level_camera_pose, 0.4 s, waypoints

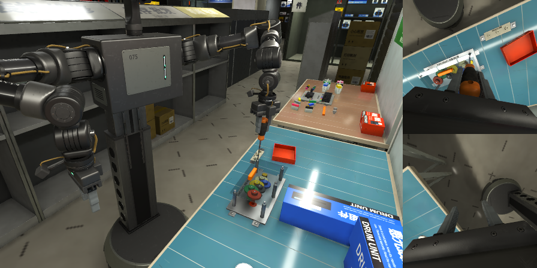R -304 480 522, 0 100 0, -70 0 71, 55. L 261 432 912, -1 100 1, 91 0 41, 33. Base. Camera 661, 1 45 89, 100 -2 0
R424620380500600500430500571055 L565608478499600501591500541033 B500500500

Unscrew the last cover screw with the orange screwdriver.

R424620381501600501430500571055 L565608478498600500520500598001
